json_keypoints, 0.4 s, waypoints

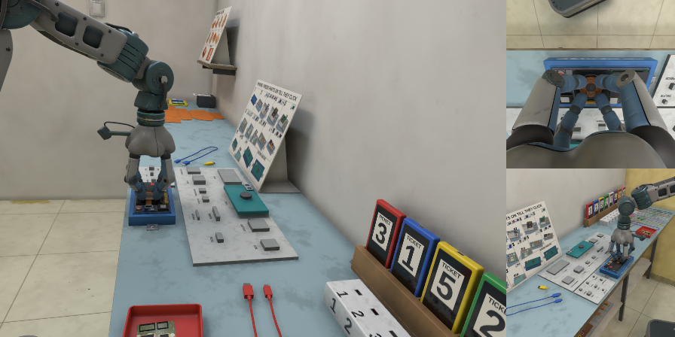R 473 -89 53, 0 0 -100, 91 41 0, 25, tips 0 -22 158, 22 0 158, 0 23 158, -22 0 158. Camera 178 -834 389, 60 74 -31, 80 -60 11
{"arm": {"points": [473.0, -89.6, 173.2, 451.9, -98.6, 53.2, 493.3, -80.0, 53.1], "thumb": [0.0, -21.8, 157.5], "index": [22.2, 0.0, 158.3], "middle": [0.0, 22.7, 157.9], "ring": [-21.8, 0.0, 157.6]}}

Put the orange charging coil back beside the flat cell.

{"arm": {"points": [472.9, -89.4, 169.8, 458.8, -95.3, 49.8, 486.5, -82.9, 49.8], "thumb": [0.0, -18.3, 156.6], "index": [16.3, 0.0, 155.9], "middle": [0.0, 17.3, 155.6], "ring": [-16.8, 0.0, 155.5]}}
